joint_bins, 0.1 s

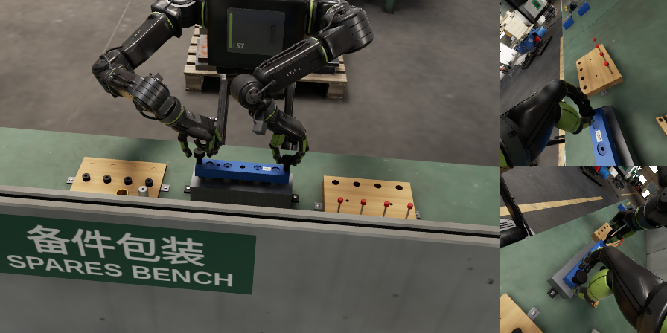R joints 77 28 -56 74 104 -96 -61, 505 -104 943, 0 0 -100, -31 95 0, 35, tips 15 22 124, 23 72 126, 6 72 125, -10 40 66, -22 39 59. L joints 115 7 -120 75 107 -107 157, 502 115 941, 0 0 -100, 17 -98 0, 21, tips 16 -29 124, 24 -64 126, 6 -64 125, -10 -42 58, -21 -39 54. Torso joints 333. Base. Camera 1545 74 1869, -73 -3 -68, -8 100 4

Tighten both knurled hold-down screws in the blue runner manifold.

127 130 128 131 127 131 133 58 128 125 128 128 128 128 128 132 128 128 128 128 128 128 128 128 128 129 129 127 128 126 15 129 123 126 128 130 127 127 130 127 128 127 126 128 127 126 128 128 128 128
